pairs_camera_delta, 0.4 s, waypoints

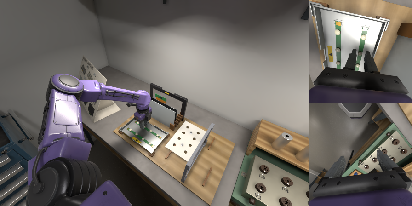R 442 348 300, 0 74 67, -23 -65 73, 94. L -63 130 844, -1 74 68, 61 -53 58, 26. Base. Camera 701, 0 -74 -67

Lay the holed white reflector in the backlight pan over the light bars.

R: position x=+0 y=+0 z=+0 | L: position x=+21 y=-30 z=-43 rotation rx=-0.4 ry=+10.0 rz=+8.8 grip=+3 | base forward=+0 left=+0 turn_left=+0.0
